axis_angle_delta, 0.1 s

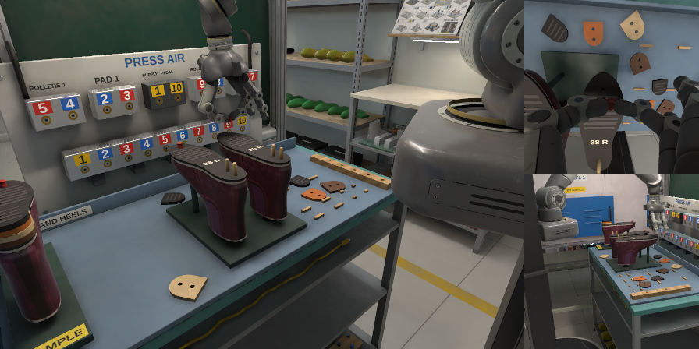R 620 -147 237, -2 -7 -100, -33 -94 7, 6, tips 0 -17 157, 30 95 177, 0 13 159, -30 95 176. Base. Camera 108 547 479, 47 -78 -42, -86 -51 -2

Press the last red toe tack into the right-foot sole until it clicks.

position: 0.6 1.0 -1.1; rotation: 0.98 -0.17 0.08 0.3; gripper: 0.0; thumb: 0.0 1.2 -0.6; index: 0.0 0.0 0.0; middle: 0.0 -1.9 -1.2; ring: 0.0 0.0 0.0
